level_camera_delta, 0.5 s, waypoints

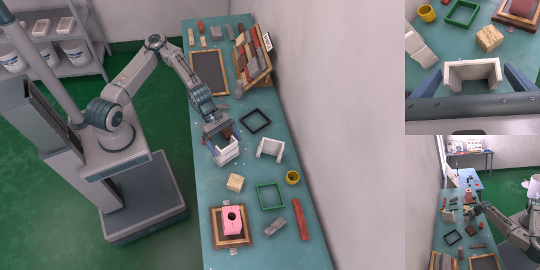R 57 929 540, 42 69 -58, -81 0 -58, 110. Base. Camera 1019, -3 84 54, 100 4 0

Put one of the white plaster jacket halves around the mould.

R500500500500500500466 B500500500
